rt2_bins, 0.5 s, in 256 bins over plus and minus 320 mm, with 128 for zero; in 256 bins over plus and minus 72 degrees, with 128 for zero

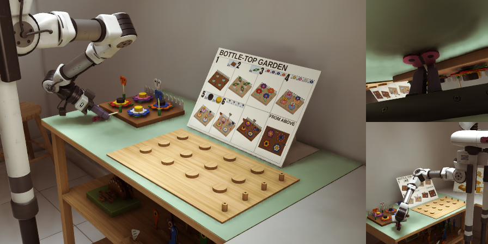R 688 187 15, 60 -49 -64, 63 78 0, 4. Base. Camera -360 -993 601, 73 57 -37, 61 -79 0

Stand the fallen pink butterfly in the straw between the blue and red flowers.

0 128 129 133 128 128 128 255 128 128 128
